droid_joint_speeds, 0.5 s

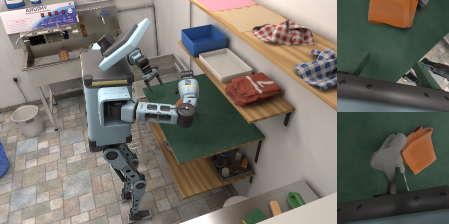R joints 89 26 -80 100 76 -85 53, 468 -50 1032, 15 17 -97, -36 93 11, 12. L joints 70 77 -78 144 62 -55 21, 321 211 997, 34 -41 -85, -77 -64 0, 101. Torso joints 509. Base. Camera -31 -1358 2092, 20 75 -64, 95 -30 -5

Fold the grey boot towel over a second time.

[-0.18, 0.23, 0.04, -0.08, 0.04, 0.33, -0.79, 0.91, 0.00, 0.00, 0.00, 0.00, 0.00, 0.00, 0.00, 0.08, 0.000, 0.000, 0.000, 0.000]
